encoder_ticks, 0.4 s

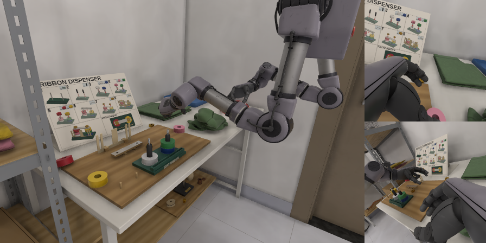R joints -26 -4 138 57 -84 8, 271 -42 175, -30 81 -50, 94 34 0, 29, tips 15 25 125, 22 69 126, 5 69 125, -13 70 122, -33 70 109. L joints -5 7 115 37 -59 29, 491 174 133, 16 -73 -66, -98 -21 -1, 74, tips 15 -2 124, 25 -91 125, 5 -91 126, -11 -40 66, -27 -38 59. Torso joints 522. Base. Camera -67 932 437, 52 -77 -35, -82 -57 3
1752,1997,3619,2701,1094,2138,29,15,25,125,22,69,126,5,69,125,-13,70,122,-33,70,109,1993,2124,3357,2464,1375,2376,74,15,-2,124,25,-91,125,5,-91,126,-11,-40,66,-27,-38,59,522,0,0,2048

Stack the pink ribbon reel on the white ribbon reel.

1752,1998,3619,2702,1094,2139,29,15,25,125,22,69,126,5,68,125,-13,70,122,-33,71,109,2005,2116,3264,2512,1424,2291,74,15,-2,124,24,-91,125,5,-91,126,-12,-40,66,-27,-38,59,522,0,0,2048
